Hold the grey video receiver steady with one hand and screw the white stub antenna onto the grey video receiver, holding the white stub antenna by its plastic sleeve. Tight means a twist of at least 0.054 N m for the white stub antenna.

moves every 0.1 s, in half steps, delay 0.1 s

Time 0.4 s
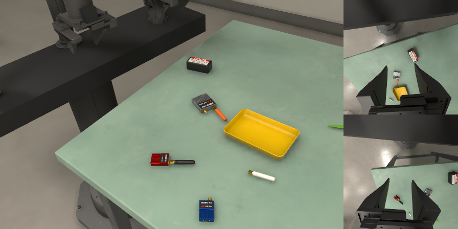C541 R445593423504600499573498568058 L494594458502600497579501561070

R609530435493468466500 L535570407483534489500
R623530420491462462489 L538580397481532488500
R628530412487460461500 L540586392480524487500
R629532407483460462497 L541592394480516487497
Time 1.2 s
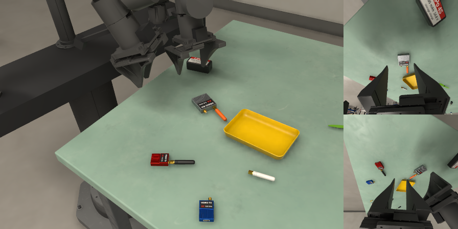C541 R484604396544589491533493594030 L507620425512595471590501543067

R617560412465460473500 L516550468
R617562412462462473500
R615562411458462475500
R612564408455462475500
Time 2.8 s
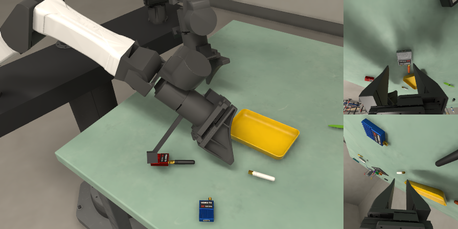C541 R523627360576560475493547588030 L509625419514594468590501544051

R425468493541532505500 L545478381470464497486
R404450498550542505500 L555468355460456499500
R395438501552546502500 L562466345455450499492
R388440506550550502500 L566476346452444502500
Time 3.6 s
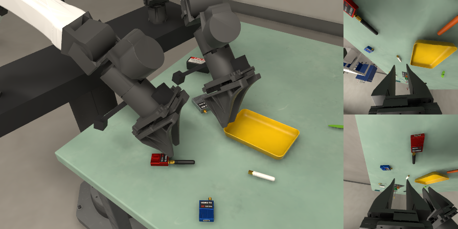C541 R493617361561575475536502593030 L526620372539571442552535578029

R470492503 L545526427469462504500
L529516456482478502500
L519510477490488502500
hold
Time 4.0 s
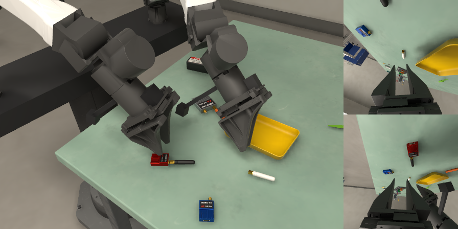C541 R490617362559576475539500592030 L531622364547565440539546580029

hold
L511516494499496499497
L514524491499496499495
L519536485
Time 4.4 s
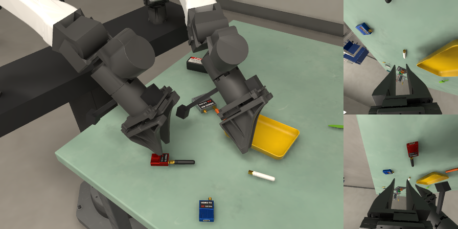C541 R490617362559576475539500592030 L532624363548564440538547580024

L523542481
L526544481500496500500
L524542486
L519542491
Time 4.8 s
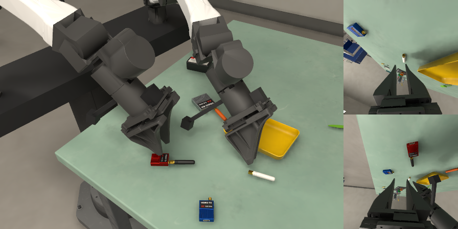C541 R490617362559576475539500592030 L535629359548563439538547580024

L515542495504498501497
L513540498
L510534501
hold
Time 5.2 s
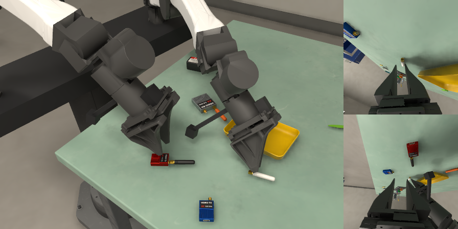C541 R490617362559576475539500592030 L536633357549563440537547580021

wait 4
L505522507
L505526507504500501496
L505530507
L505532507504500501496
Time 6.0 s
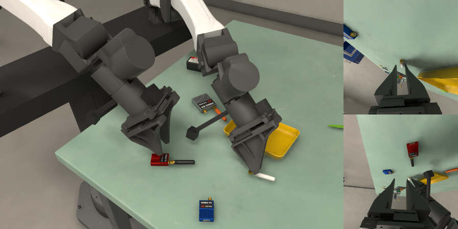C541 R490617362559577475539500592030 L537634357549563440537547580017

L505530507
hold
L503526506503500500496
hold
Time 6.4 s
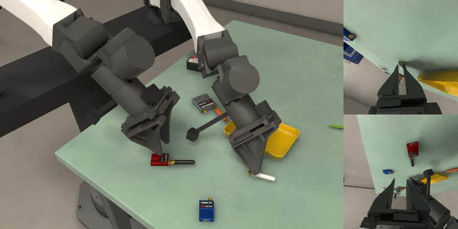C541 R490617362559577475539500592030 L537635357549563440537547580009

L503528508504500501497
hold
hold
hold
L493516510503500500500
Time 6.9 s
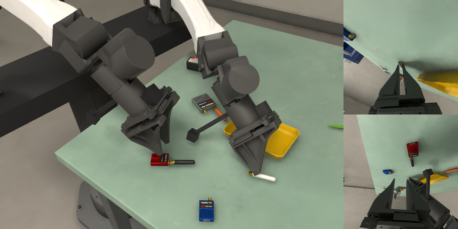C541 R490617362559577475539500592030 L537635357549563440537547580008

L483508512500500500500
L474496522499498499500
L456488533499498499500
L438488543
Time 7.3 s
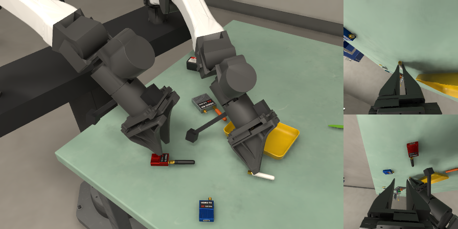C541 R490617362559577475539500592030 L534635359550561439537549579008

L427492547
L424496550
L427496550
L430496552
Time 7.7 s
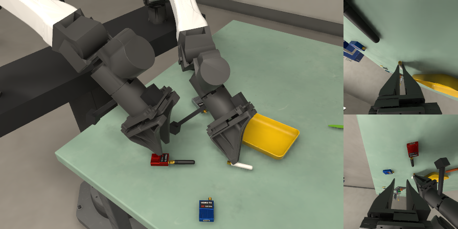C541 R490617362559577475539500592030 L523634367550561439537549579008

L434496551
L442496545499500501500
L452496537
L467496524
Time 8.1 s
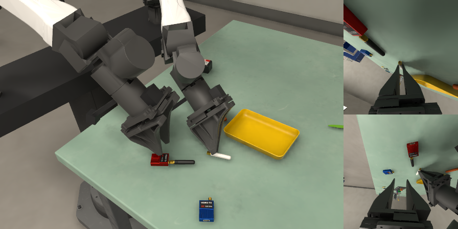C541 R490617362559577475539500592030 L513634374550561438537550579008

hold
L489496506
hold
L492496506500500500512
hold
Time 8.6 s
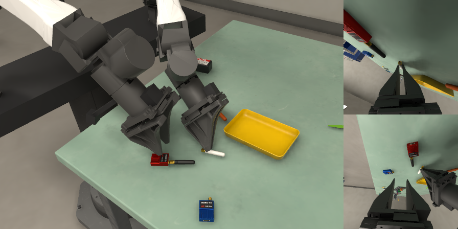C541 R490617362559577475539500592030 L512635375550561438537550579008

hold
hold
L498498509503500500500
L498490511
R493488499 L496480516506502500509
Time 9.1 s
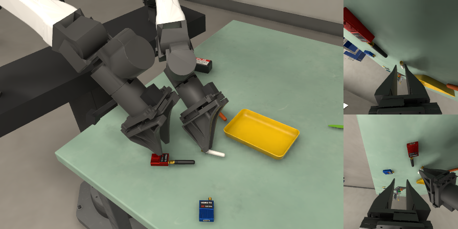C541 R490617362559577475539500592030 L512634375550560438537550578020

R500488506497502503500 L498466528513508498500
R509488514495502506500 L502460548524516495511
R531488523492504509500 L504468575538532491500
R556492533493502507500 L511478600552546488512
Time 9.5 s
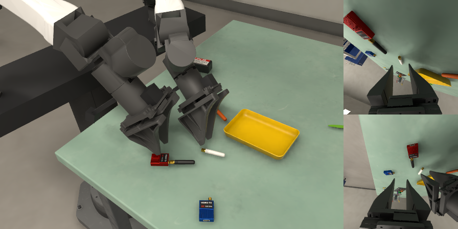C541 R491616363556578473540503592030 L511629381546566441545540580040

R574514544497498506500 L512486623559558489500
R574538547504496504500 L508488636562566492511
R568552547509496505500 L503482639558568496500
R564552546510498504500 L497474633554568501504
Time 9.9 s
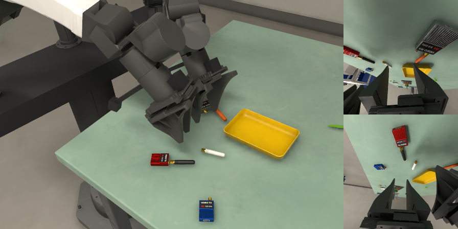C541 R504618370556578474538503592030 L513628402531583453574510567063

R550542541507498501500 L496474611541556503500
R537530534506498500500 L496478584528542505500
R519520523 L496486554516524504500
R512514514
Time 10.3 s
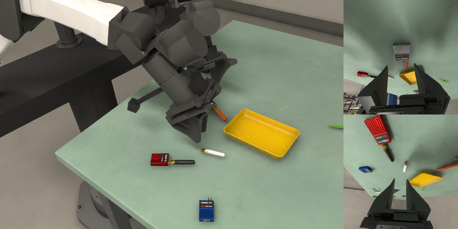C541 R511623375557579477537500593030 L513625417518591464589500545067

hold
hold
R509524505 L503506506
R516538506504498498500 L503522503
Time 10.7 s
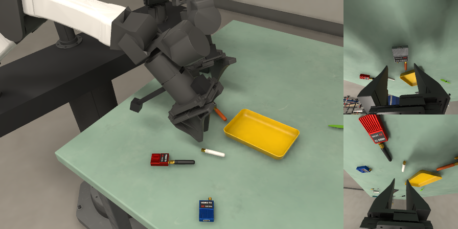C541 R511623375557579477537500593030 L513626418518592465590500544067

R523554505506498497500 L504540496
R528562505507498495497 L508556491500502500497
R530558500504498496500 L508566494
R530550497 L506566500
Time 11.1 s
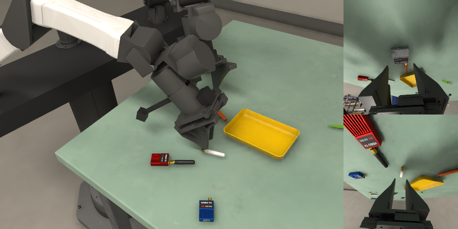C541 R514632375558579479537498593027 L514631416518591463590500544064

R524538498 L504552501504500501500
R520528499 L503538503
L503526503
R508514500
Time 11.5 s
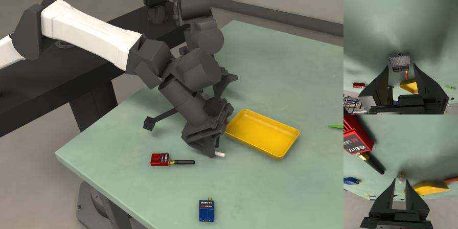C541 R517636375559578479537498593027 L514637416518591464590499544064

hold
R506510503
hold
hold
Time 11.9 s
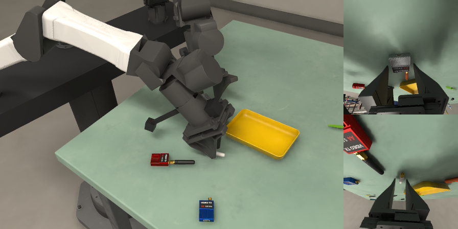C541 R518636374559578479537497593027 L514637415518591464590499544064

R500516506503500500495 L500520506503500500494
R499522504503500500488 L500526508503500500487
R496524504 L500526508
R496522507501498501494 L499522510501500501494
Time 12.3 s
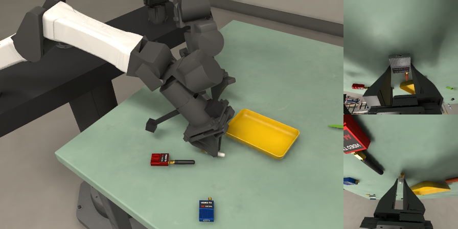C541 R518637374560577479537497593015 L514638415518591464590499544051

hold
L499524510504500501497
R493520507
R493520507503498503495 L500522511504500501490
R493520505504500504495 L499522510504500501490
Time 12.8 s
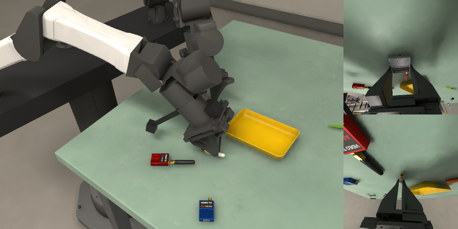C541 R518637374560577478537497593009 L514638415518591463590500544045

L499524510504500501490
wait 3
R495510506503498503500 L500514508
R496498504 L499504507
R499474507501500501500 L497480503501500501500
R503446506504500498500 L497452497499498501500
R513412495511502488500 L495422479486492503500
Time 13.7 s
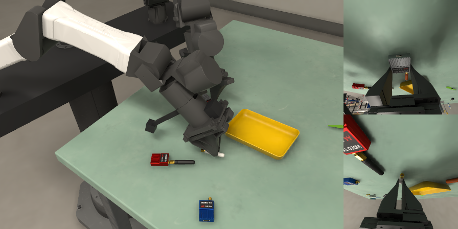C541 R517636374559577479537497593008 L513637416518592464590499543045

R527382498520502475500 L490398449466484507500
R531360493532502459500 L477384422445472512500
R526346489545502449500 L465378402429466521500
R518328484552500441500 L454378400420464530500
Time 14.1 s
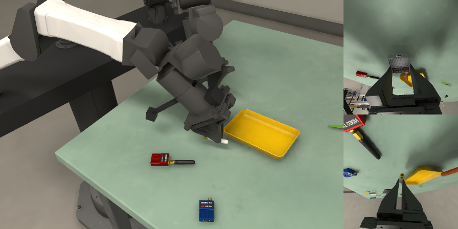C541 R521621374569572488536480591008 L511624409518585451584512553046

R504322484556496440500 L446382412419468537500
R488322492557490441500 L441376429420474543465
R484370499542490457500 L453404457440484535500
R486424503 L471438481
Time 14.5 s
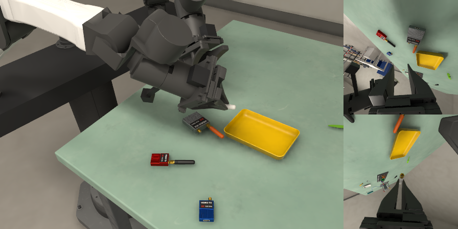C541 R522594372589545509521442579008 L503605394515559420567553552018

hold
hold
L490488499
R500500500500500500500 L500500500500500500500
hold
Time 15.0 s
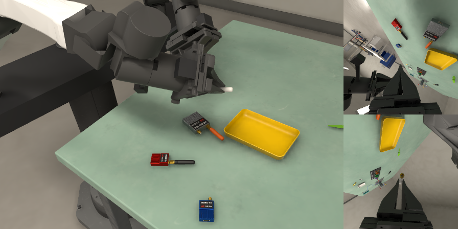C541 R521590372591540513517437575008 L502601393514553417562561550000

hold
R500498500
hold
L500504500503500500510
L501516499511502494500
L506536500525504488533
L510566504544508478500
L510592512563514471527
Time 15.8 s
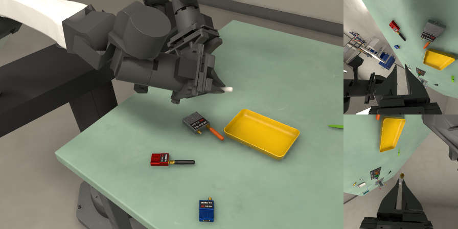C541 R521590372591540513517437575008 L503604393516559421565554554035

L510602528575520466500
L509594538575522466512
L506570538563520471500
L504546531546516480500
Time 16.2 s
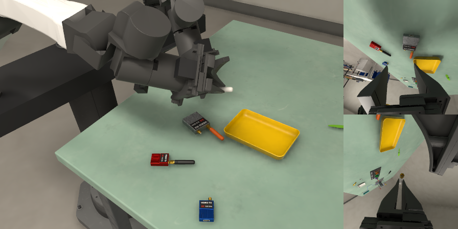C541 R521590372591540513517437575008 L504620398522582448578517560068

L502524518526512489500
hold
hold
hold
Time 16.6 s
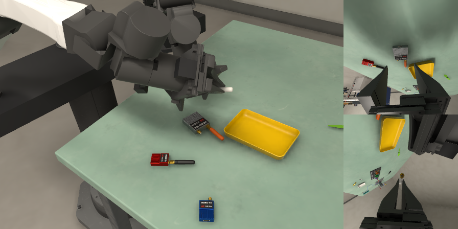C541 R521590372591540513517437575008 L505623401525588459582504557068

L501518496
L504530493504500496500
L507544487504500496500
L509552484504500496497
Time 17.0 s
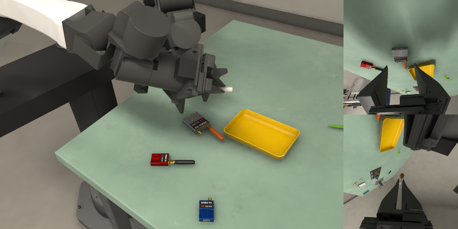C541 R521590372591540513517437575008 L505627401526588461582502558068

L508552480501502496500
L508548480
L511542480
L509536481
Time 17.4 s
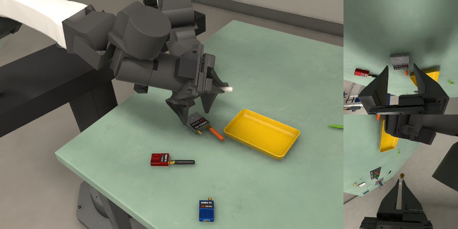C541 R521590372591540513517437575008 L506634399526588461582501557065

L506530484
L507524487
hold
hold
